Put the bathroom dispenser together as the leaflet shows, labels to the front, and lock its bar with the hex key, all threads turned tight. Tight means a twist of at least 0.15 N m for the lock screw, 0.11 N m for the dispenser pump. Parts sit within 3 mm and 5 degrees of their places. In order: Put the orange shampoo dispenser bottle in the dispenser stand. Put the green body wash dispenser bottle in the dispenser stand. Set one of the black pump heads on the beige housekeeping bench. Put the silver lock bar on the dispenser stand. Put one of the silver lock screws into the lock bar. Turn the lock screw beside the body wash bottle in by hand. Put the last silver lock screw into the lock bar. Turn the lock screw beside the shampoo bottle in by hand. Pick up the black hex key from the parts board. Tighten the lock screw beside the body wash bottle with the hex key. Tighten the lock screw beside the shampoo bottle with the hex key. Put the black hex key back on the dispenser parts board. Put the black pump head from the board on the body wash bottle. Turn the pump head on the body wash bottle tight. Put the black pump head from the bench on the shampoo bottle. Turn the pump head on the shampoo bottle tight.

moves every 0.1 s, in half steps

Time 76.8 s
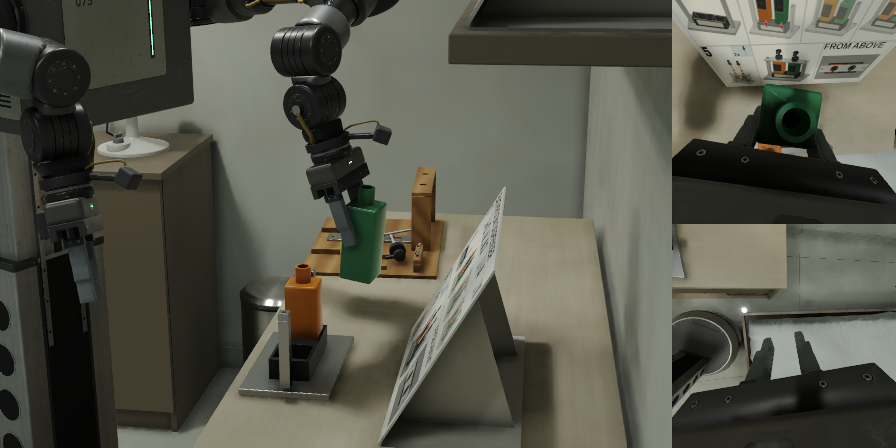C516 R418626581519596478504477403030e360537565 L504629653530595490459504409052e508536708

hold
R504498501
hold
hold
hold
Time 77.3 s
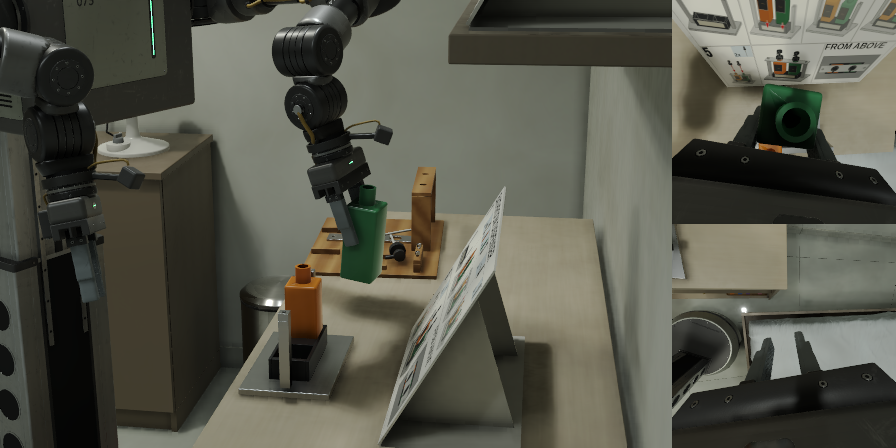C516 R418626582518596478504477403030e360537565 L505629654530595490459504409052e508536709

hold
hold
L494490498500498500500
L483480494499496497500e486472487
L464462487499494497500e466446469
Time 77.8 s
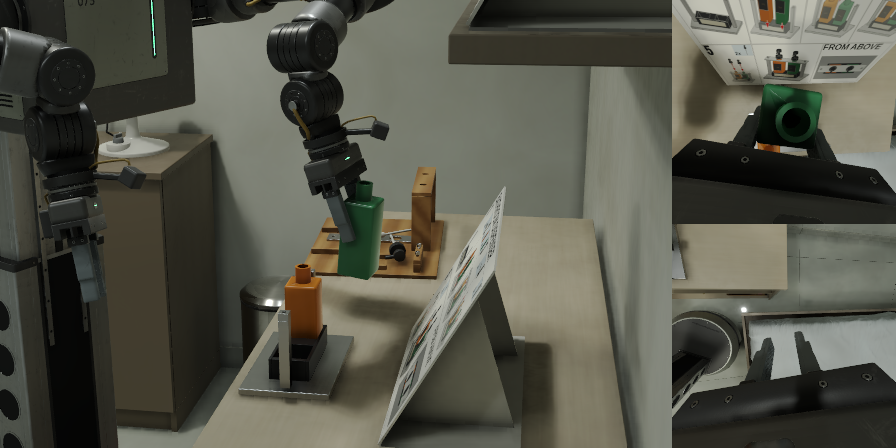C516 R419626582518596478504477403030e360537565 L503627653531595490460503408052e507534708

L447452482499490496500e449432457
L428452477498486495500e432432445
L417468477496482492500e422448437
L416498479494482492500e425484436
L424532482494484492500
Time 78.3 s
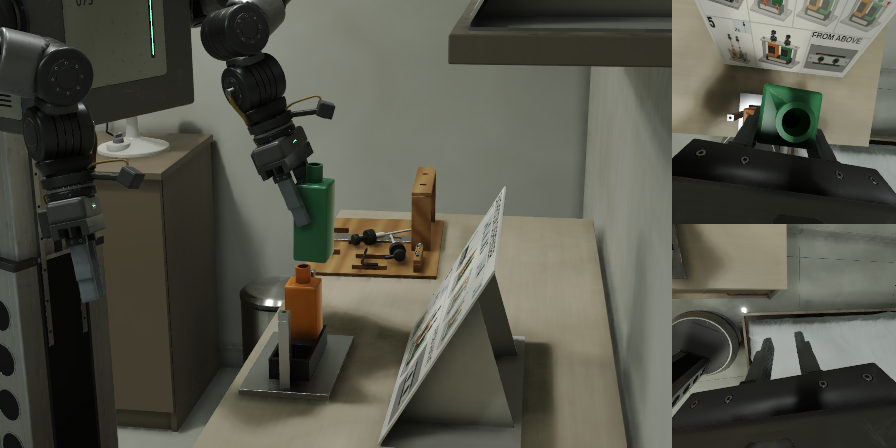C516 R418626582518596478504477403030e360537565 L484620648538592492473502404052e491521694

L443566487496488494500
L463586491497492497500
L482594496
L494586500
L499564502
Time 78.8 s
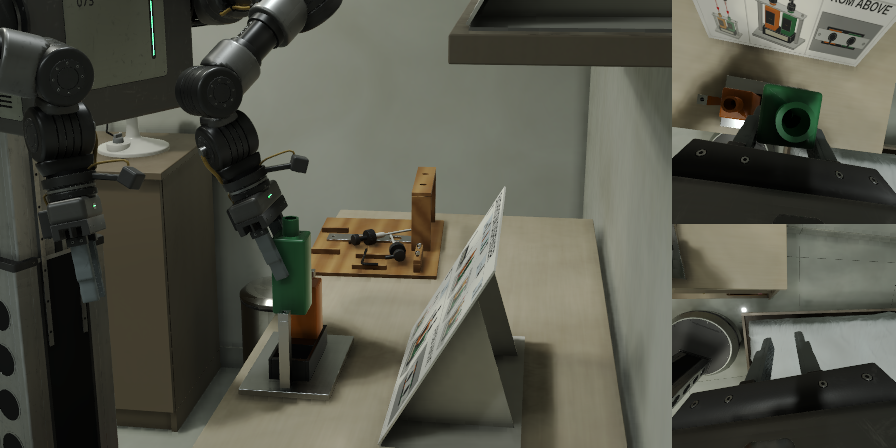C516 R419626582518596478504477403030e360537565 L477641646540591492478501402052e483538685

L499540502
L498518499
hold
hold
hold
L502504501
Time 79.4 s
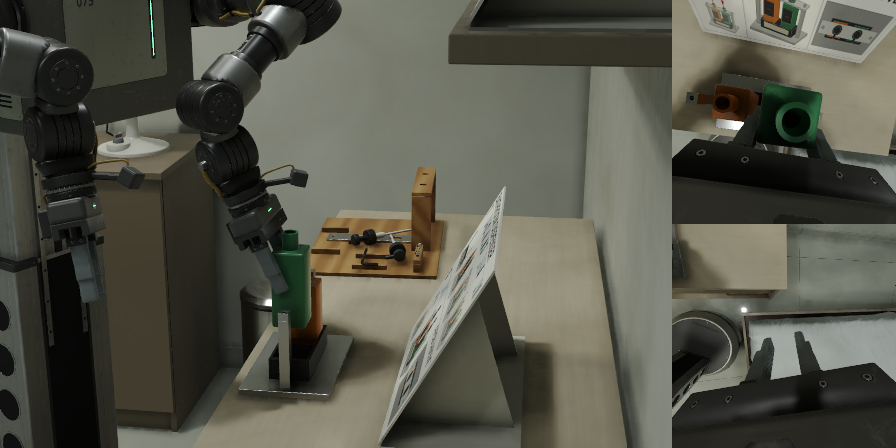C516 R419626582518596478504477403030e360537565 L477645646540591492478501402052e482543684

L502510501
L502522501
L500532500
L498536499
L499534497e503542503
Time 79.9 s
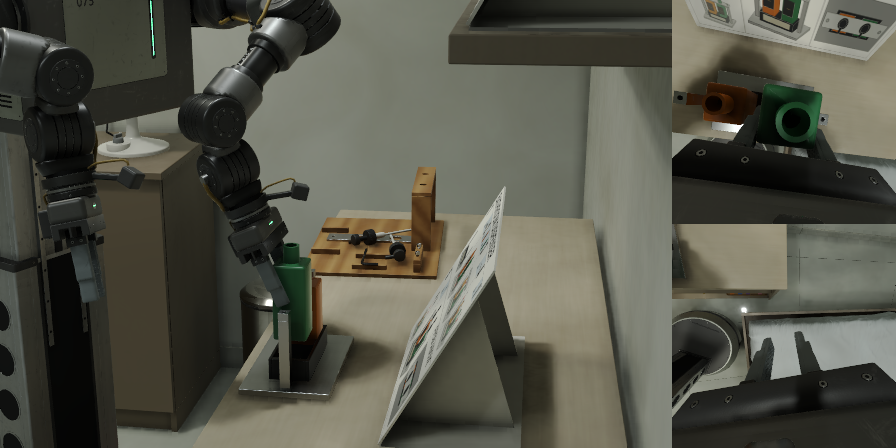C516 R419626582518596478504477403030e360537565 L477651646540591492478501402052e482548684

L500524500e508540507
L502516501e508528507
Le503512503
hold
hold
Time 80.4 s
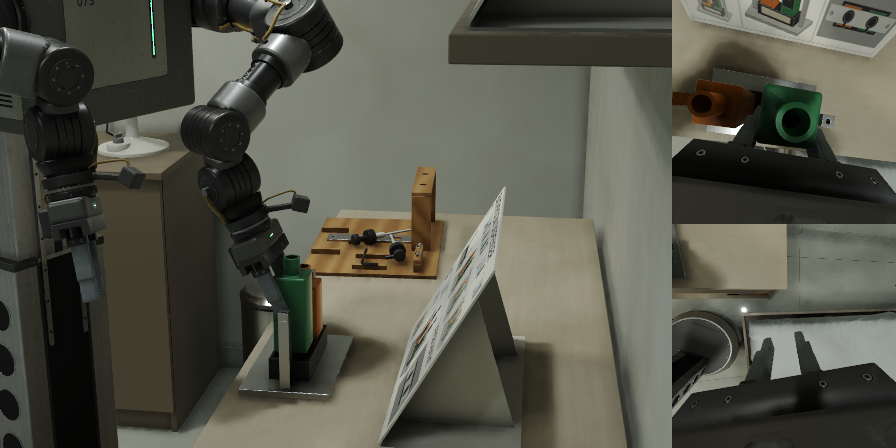C516 R419626582518596478504477403030e360537565 L477655646540591492478501403052e483554685

hold
L499502502
L499506502
L499510502
L500510500
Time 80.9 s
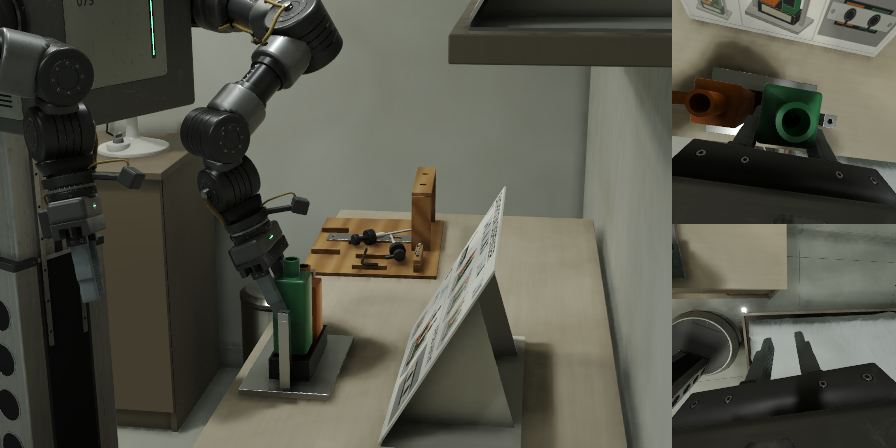C516 R419626582518596478504477403030e360537565 L477656646540591492478501402052e483555685

L500510500
L500510500
L500510500
L500510500
L500510500
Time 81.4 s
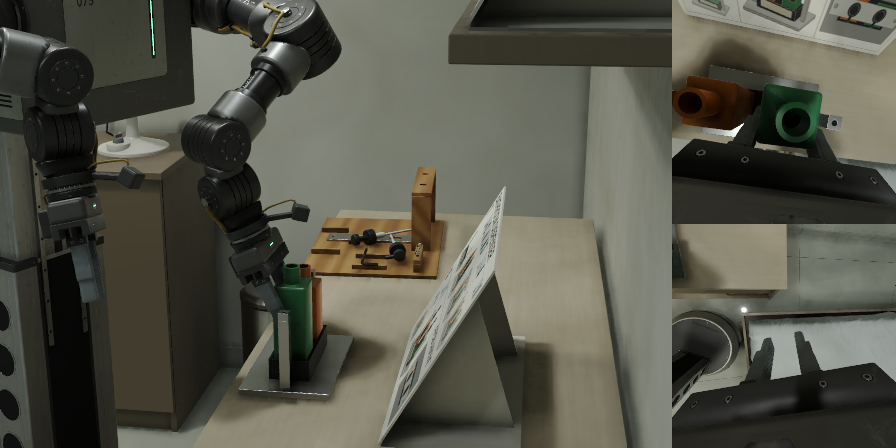C516 R419626582518596478504477403030e360537565 L477659646540591492478501402052e482557685

L500510500
L499510502
L499510502e499516502
L500510500e502522505
L500510500e506526508
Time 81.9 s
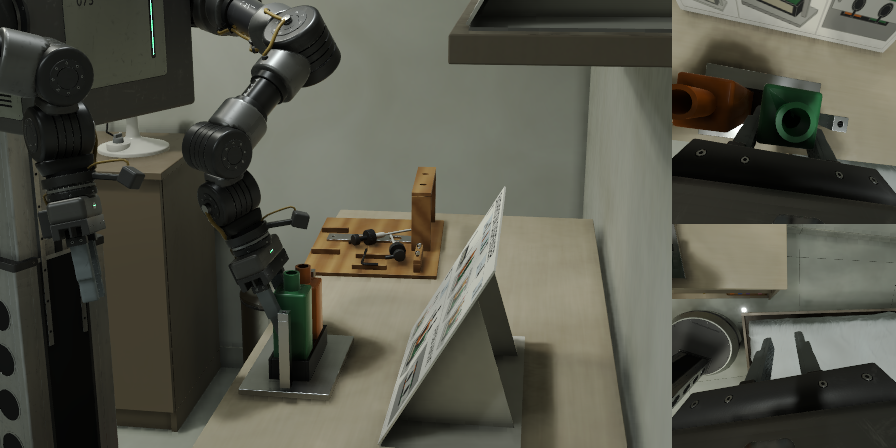C516 R419626582518596478504477403030e360537565 L477662646540591492478501402052e482560685

L502510501e502518505
L501512503
L500510500
L500510500
L500510500
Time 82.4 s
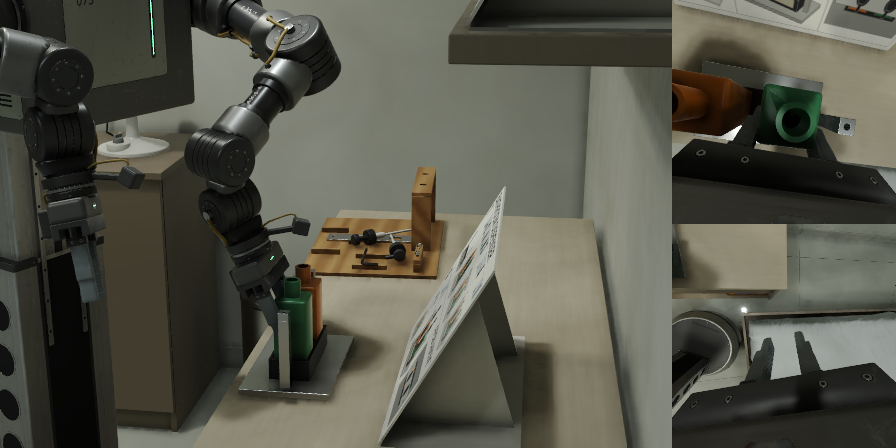C516 R419626582518596478504477403030e360537565 L477664646540591492478501402052e483564686

L499512502
L499508502
L500500500
hold
hold
hold
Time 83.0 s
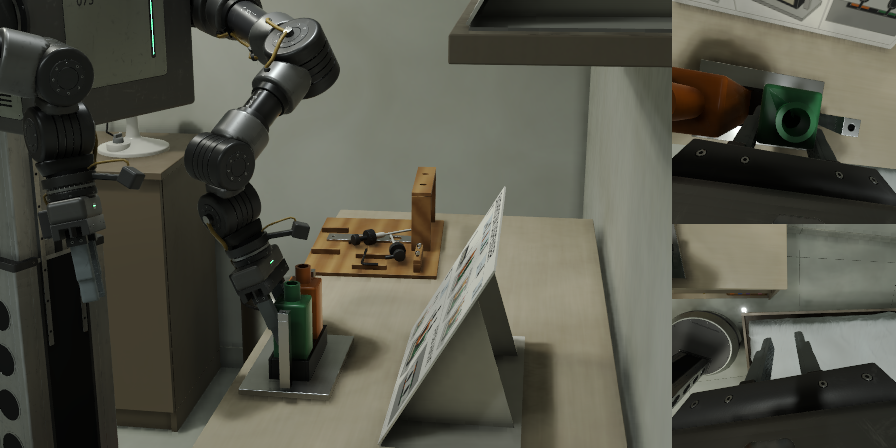C516 R419626582518596478504477403030e360537565 L477665646540591492478501402052e482565686

hold
hold
L502500501500500500510
L502500501500500500509
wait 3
L497496501
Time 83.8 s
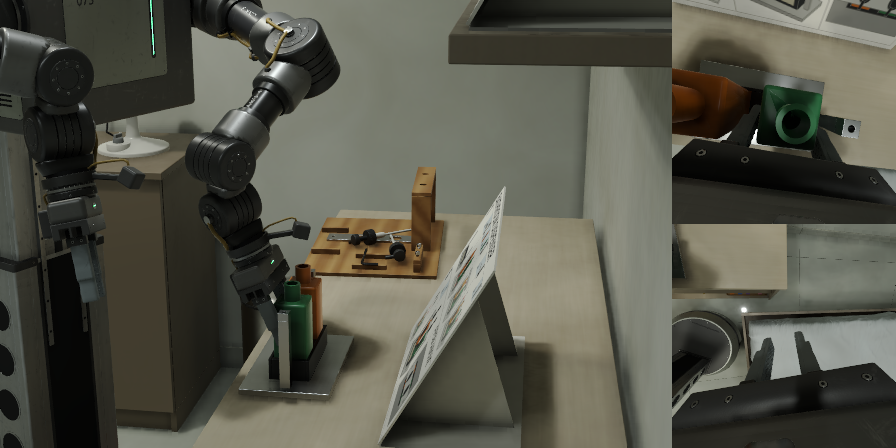C516 R419626582518596478504477403030e360537565 L477666646540591492478501402061e482565686

L495490502
L489474502
L482458504
L471434505
L464412506e491424484
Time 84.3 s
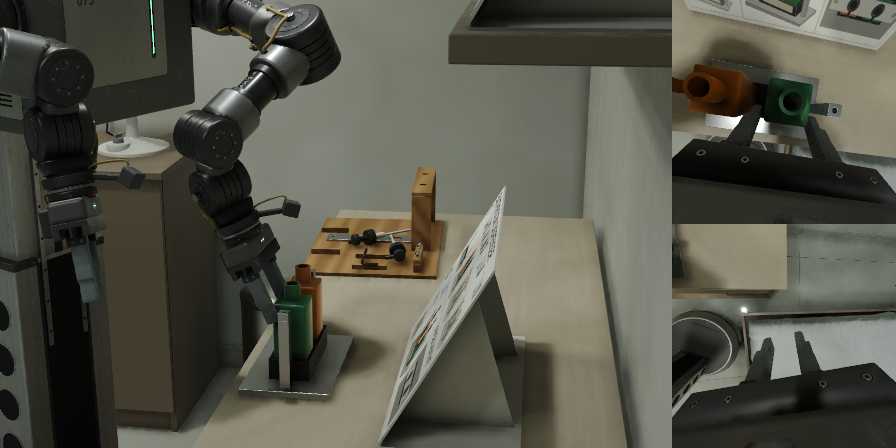C516 R419626582518596478504477403030e360537565 L473655647540591491478501403061e483559685

L471402509500498500500e482394479
L487400514e490384492
L517412523504498501500e514400513
L553434536508498503500e537412534
L590456546507498505500e558432552
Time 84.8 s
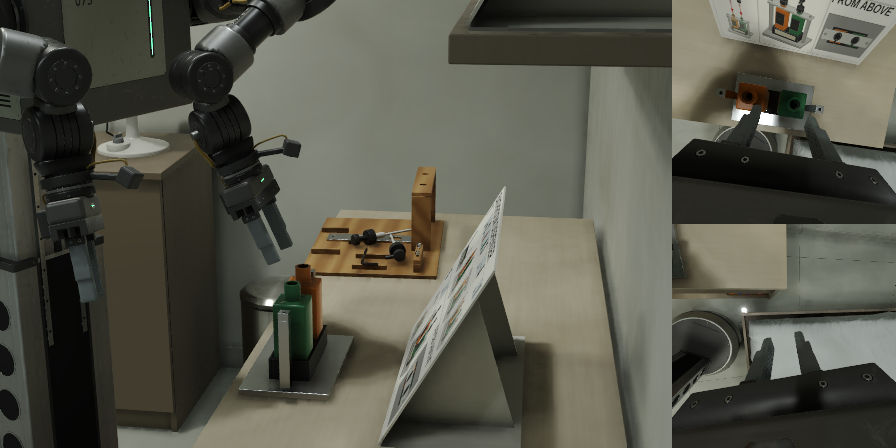C516 R418626581519596478504477403030e360537565 L476634652539592494479503402061e484534686

L609472557507496505500
L617482566509496505500
L616486574509496505500
L610488581507498505500
L601490586505498504500
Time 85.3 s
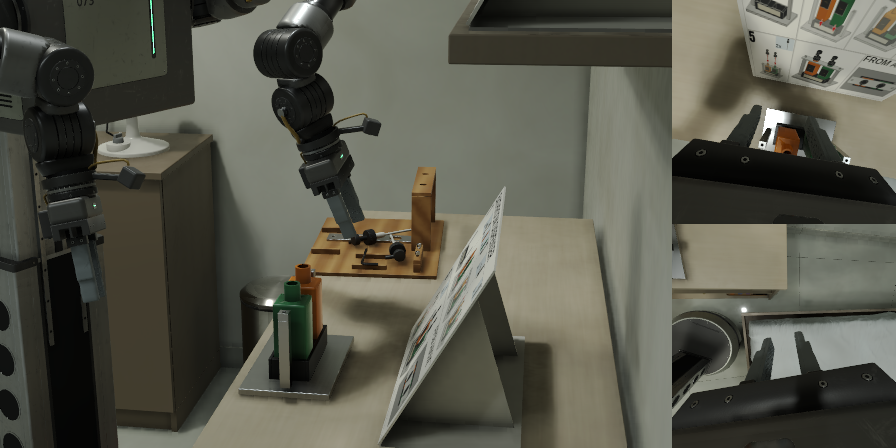C516 R419626582518596478504477403030e360537565 L505629670535594501481508402061e504526706

L595492597505498504500
L589494603505496504500
L583494609504496506500
L575496613
L566498620503498503500e544514634
